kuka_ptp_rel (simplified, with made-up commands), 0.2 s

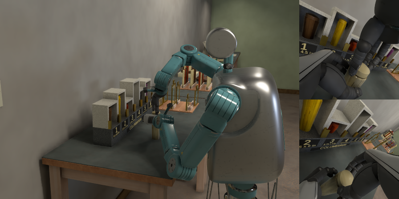R joints 126 30 -116 119 84 -101 149, 465 -199 139, 0 0 -100, 43 -90 0, 41, tips 15 18 124, 21 74 125, 4 74 125. L joints 35 0 -54 103 7 -46 89, 466 -194 97, 0 -92 -38, -100 0 0, 44, tips 16 -16 125, 22 -75 126, 4 -74 125. Torso joints 236. Base. Camera -9 1319 612, 31 -92 -25, -95 -32 1

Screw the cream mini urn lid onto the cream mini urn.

R: PTP_REL {A1 0.81, A2 3.23, A3 -0.42, A4 4.53, A5 -5.84, A6 3.28, A7 -8.38}
R: GRIP(51.7)
R: SET_thumb({thumb_x 0.1, thumb_y -5.4, thumb_z 0.0})
R: SET_index({index_x 0.3, index_y 6.1, index_z 0.1})
R: SET_middle({middle_x 0.0, middle_y 4.6, middle_z 0.0})
L: PTP_REL {A1 -0.06, A2 0.06, A3 0.01, A4 0.25, A5 -0.02, A6 -0.18, A7 0.00}
L: GRIP(52.8)
L: SET_thumb({thumb_x -0.9, thumb_y 3.7, thumb_z 0.1})
L: SET_index({index_x 0.0, index_y -5.1, index_z 0.0})
L: SET_middle({middle_x 0.0, middle_y -4.4, middle_z 0.0})
